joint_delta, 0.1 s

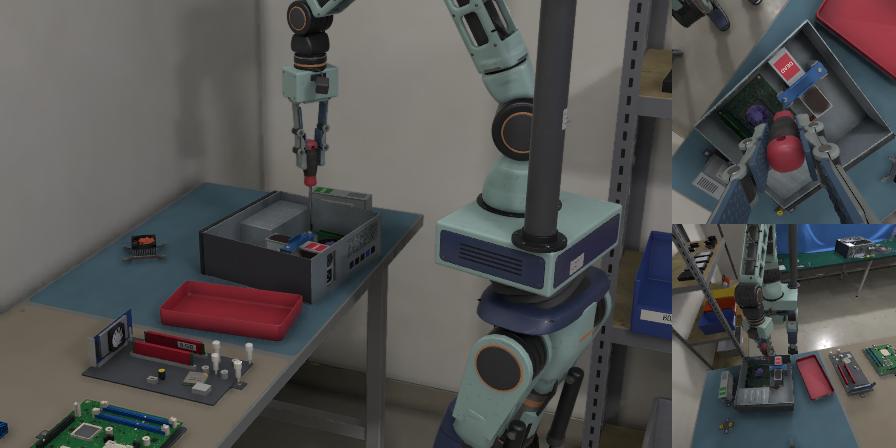R joints -25 22 -25 108 12 52 13, 482 30 265, 1 0 -100, 33 94 0, 29. Torso joints 436. Base. Camera -775 1574 945, 56 -73 -38, -79 -61 0

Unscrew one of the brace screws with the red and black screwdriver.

R442512426501536506754491
